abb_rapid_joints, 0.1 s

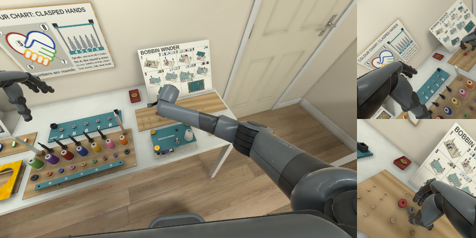R joints 52 16 -63 65 25 -55 53, 678 32 37, 0 0 -100, 97 22 0, 32, tips 16 23 124, 26 71 124, 6 71 125, -13 40 67. L joints 3 58 22 131 59 -96 24, 479 400 324, 0 1 -100, -100 -1 0, 96, tips 17 13 122, 29 -106 123, 6 -107 125, -18 -107 121. Torso joints 703. Base. Head -5 52. Camera 125 -6 645, 61 -5 -79, -9 -100 0
T_ROB_R: MoveAbsJ [51.8,15.8,-63.1,65.0,24.7,-54.8,53.4], vmax, fine, tool0;
T_ROB_R: g_MoveTo 31.9;
T_ROB_R: Set_thumb [16.4,22.8,123.7];
T_ROB_R: Set_index [25.7,71.2,124.4];
T_ROB_R: Set_middle [5.6,71.1,124.7];
T_ROB_R: Set_ring [-13.1,40.1,66.6];
T_ROB_L: MoveAbsJ [2.6,57.5,22.3,130.5,58.6,-95.6,23.8], vmax, fine, tool0;
T_ROB_L: g_MoveTo 96.0;
T_ROB_L: Set_thumb [16.9,12.6,122.0];
T_ROB_L: Set_index [29.1,-106.0,123.5];
T_ROB_L: Set_middle [5.6,-106.9,124.6];
T_ROB_L: Set_ring [-18.0,-107.0,121.0];
Set_torso [703.2];
Set_base [0.0,0.0,0.0];
Set_head [-4.9,51.9];

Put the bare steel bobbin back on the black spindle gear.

T_ROB_R: MoveAbsJ [51.2,14.5,-63.8,62.2,23.7,-52.5,53.7], vmax, fine, tool0;
T_ROB_R: Set_thumb [16.5,23.0,123.7];
T_ROB_R: Set_index [26.1,71.2,124.4];
T_ROB_R: Set_middle [5.6,71.5,124.7];
T_ROB_R: Set_ring [-13.3,40.1,65.9];
Set_head [-5.1,51.9];
